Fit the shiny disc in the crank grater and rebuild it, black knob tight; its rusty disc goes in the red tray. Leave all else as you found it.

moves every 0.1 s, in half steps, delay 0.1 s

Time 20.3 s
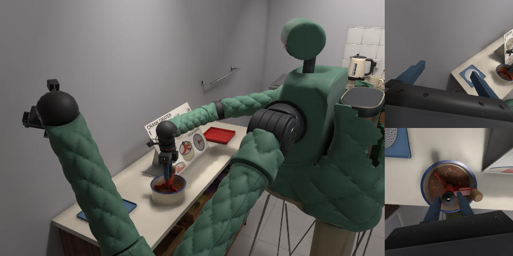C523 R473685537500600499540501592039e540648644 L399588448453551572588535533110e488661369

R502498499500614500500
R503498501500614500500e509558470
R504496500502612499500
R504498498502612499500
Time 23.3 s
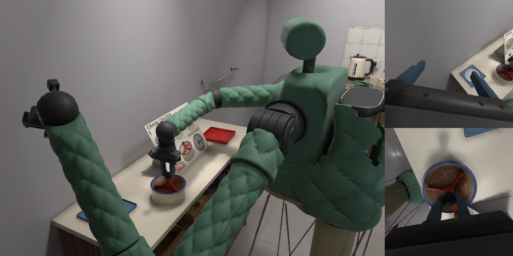C523 R473685537500600500404500530031e534626648 L399588448453551572588535533110e488661369

R504496500500388500500
R504496500500388500500
R504496500500384500500
R504496500500384500500
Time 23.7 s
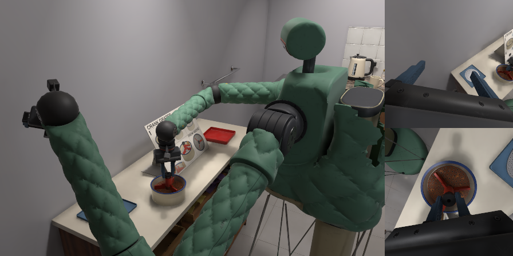C523 R473685537500600500414500450031e533619648 L399588448453551572588535533110e488661369

R504496500500386500500
R504496500500388500500
R504496500500386500500
R504496500500386500500
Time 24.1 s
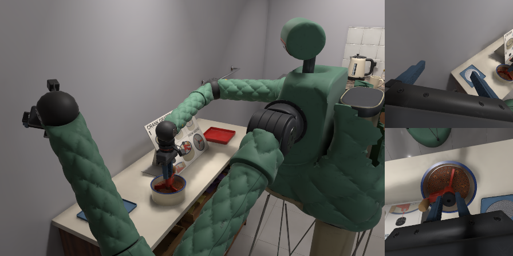C523 R473684537500600500479500402031e532613648 L399588448453551572588535533110e488661369

R504496500500384500500
R504496500500386500500
R504496500498394501510
R504496500498434501503
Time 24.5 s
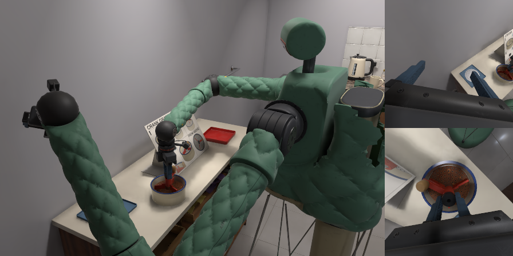C523 R473684537500600500558500419031e531609648 L399588448453551572588535533110e488661369

R504496500500484500509
R503496501500544500500
R503496501500588500500
R503498501500610500500
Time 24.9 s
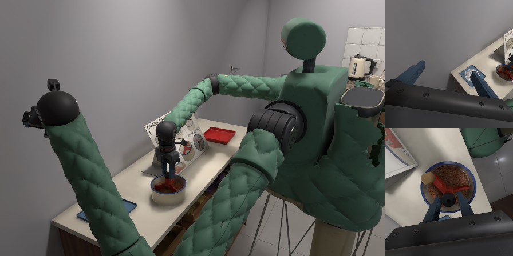C523 R473684537500600499555499417040e532610648 L399588448453551572588535533110e488661369

R503498501500612500500
R503498501500614500500
R502496499500612500500
R502498499500614500500
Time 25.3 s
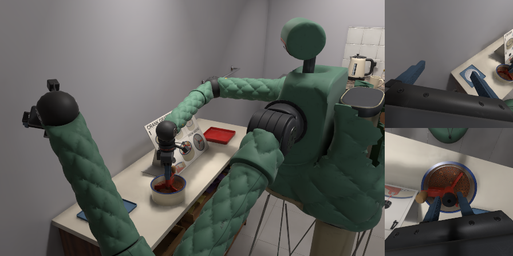C523 R473684537500600500477500403040e532615648 L399588448453551572588535533110e488661369

R503498501500614500500
R503498501500614500500
R503496501500614500500
R504498500500612500500
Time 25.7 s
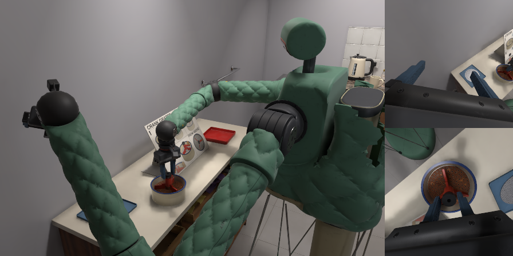C523 R473684537500600500412500452040e533620648 L399588448453551572588535533110e488661369

R503498501500614500500
R503498501500614500500e503540492
R503498501500612500500
R503496501500614500500
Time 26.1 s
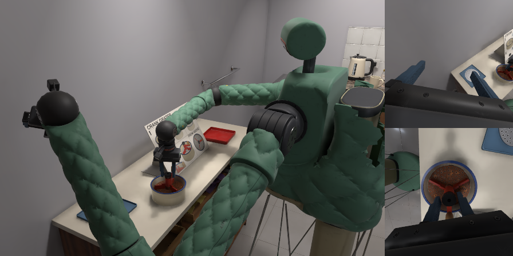C523 R473684537500600499405500532040e535628648 L399588448453551572588535533110e488661369

R503496501500614500500
R503498501500612500500
R504500500500614500500
R502498499500616500500
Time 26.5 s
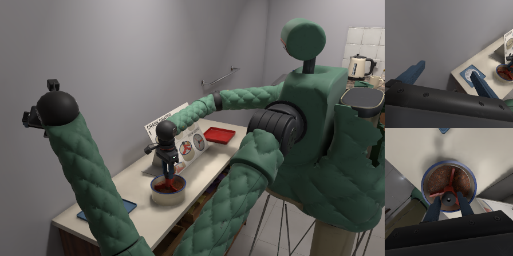C523 R473684537500600499460501591040e537635647 L399588448453551572588535533110e488661369

R502498499500612500500
R503496501502612499500e507550483
R504498500502612499500
R504498500500614500500
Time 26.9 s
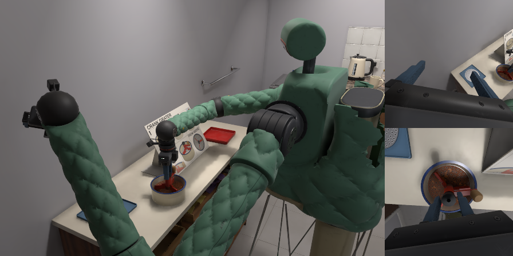C523 R473684537500600500540500592040e539645644 L399588448453551572588535533110e488661369

R503498501500614500500
R503498501500612500500
R502496499500612500500
R504498498500614500500
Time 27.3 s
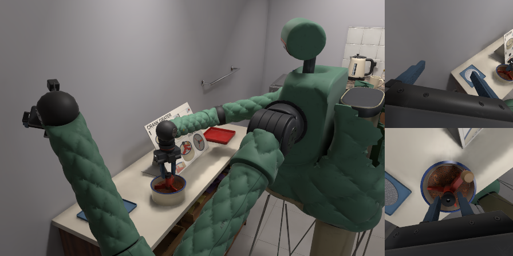C523 R473684537500600499595500532040e541655641 L399588448453551572588535533110e488661369

R502498499502604499487
R503498501502570499500
R503496501500528500500
hold
